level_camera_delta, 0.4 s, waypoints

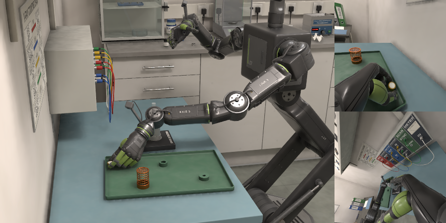R 73 374 1923, 30 6 -95, -92 27 -28, 96, tips 15 -12 123, 21 106 124, 4 106 125, -13 107 122, -28 104 102. L -193 701 1346, -72 69 -3, -3 0 100, 17, tips 16 -24 124, 15 -69 125, 7 -43 74, -10 -40 66, -22 -39 59. Base. Camera 1519, 0 36 93, 100 0 0

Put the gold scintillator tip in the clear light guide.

R500500500500500500500 L500501500500500500483t500493500i501509500m500500499r500500500l500501499
